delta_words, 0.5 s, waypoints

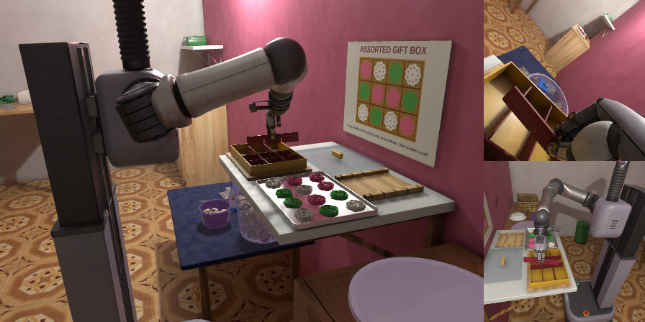R 86 298 1117, 2 100 8, -10 -8 99, 0, tips 12 32 105, 20 44 106, 5 43 105, -8 35 50. Base. Camera 382, -1 32 95, 100 4 0

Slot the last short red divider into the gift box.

R left 41 down 10 away 28 ccw 11 open 1t500507498i499496499m500496498r500500500 B500500500
